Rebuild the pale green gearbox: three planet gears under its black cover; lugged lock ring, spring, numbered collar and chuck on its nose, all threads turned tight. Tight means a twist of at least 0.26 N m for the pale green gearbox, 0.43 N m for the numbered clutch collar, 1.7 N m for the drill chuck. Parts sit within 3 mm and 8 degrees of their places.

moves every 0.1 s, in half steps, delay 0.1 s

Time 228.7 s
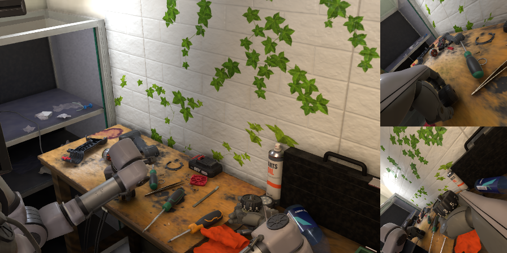C525 R522651450416515552554515583000t528564600i526608622m505549616r489554622l460602603e478647364 L445684521500600500543500410041t514481624i523424625m505426625r488458556l472461551e396660449

Lt500509501i501491500m500492500r500501505l500501505
Lt500506500i501494500m500495500r500502506l500502505
Li500499500r500501506l500501505
hold
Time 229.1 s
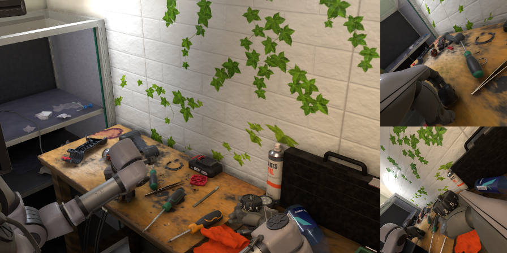C525 R522651450416515552554515583000t528564600i526608622m505549616r489554622l460602603e478647364 L445684521500600500543500410057t514489624i524416625m505418625r489460561l473462556e396660449

Lt501500500i500502500r500500503l500500502
hold
Ll500500501
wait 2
L500484500
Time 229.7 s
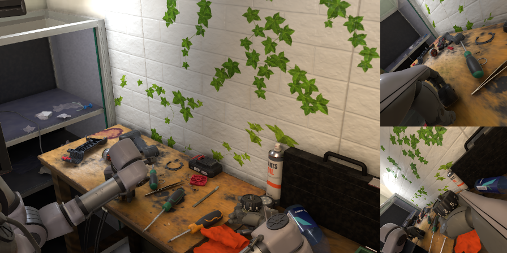C525 R522651450416515552554515583000t528564600i526608622m505549616r489554622l460602603e478647364 L445684521500600500543500410057t515489624i524418625m505418625r489460566l473463559e396660449

L500468500500502500500
L501460502500510500500
L501458502500522500500
L500464500500546500500
